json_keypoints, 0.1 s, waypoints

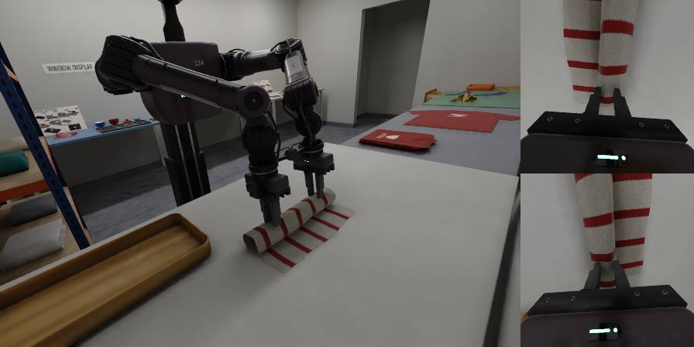R 613 -89 924, 12 0 -99, 99 0 12, 23. L 612 91 923, 12 0 -99, -99 0 -12, 23. Base. Camera 987 -417 1273, -71 58 -40, 66 75 -8
{"right": {"points": [598.7, -88.3, 1043.2, 591.7, -88.7, 921.5, 634.0, -88.8, 926.5]}, "left": {"points": [597.8, 91.1, 1042.6, 590.6, 91.5, 920.9, 632.9, 91.4, 925.9]}, "base": [0.0, 0.0, 0.000]}

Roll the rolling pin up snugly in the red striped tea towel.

{"right": {"points": [622.0, -89.2, 1043.0, 628.7, -89.1, 921.3, 670.1, -89.1, 931.0]}, "left": {"points": [619.8, 91.3, 1042.5, 627.3, 91.3, 920.8, 668.7, 91.4, 930.8]}, "base": [-0.1, -0.2, 0.000]}
